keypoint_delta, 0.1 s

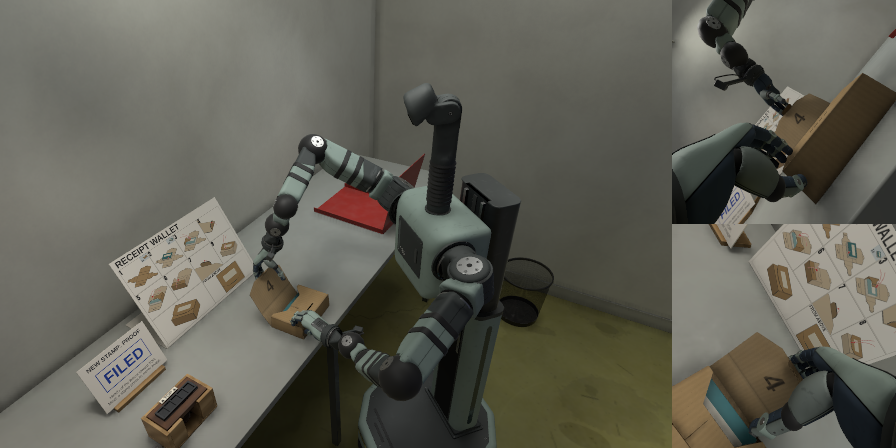R -228 935 1103, 30 95 -12, -89 32 33, 73, tips 12 -3 105, 18 85 104, 3 81 105, -11 81 102. L -126 1014 975, -54 71 44, 55 70 -45, 28, tips 13 -19 104, 18 -60 105, 3 -60 106, -10 -60 102. Base. Camera 1061, -2 56 83, 100 3 0

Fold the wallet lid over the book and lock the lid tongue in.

R537486481490509515492498501t500500499i500497501m500500500r500500500 L499501500499496503503503498t500499500m500501500r500500500 B500500500
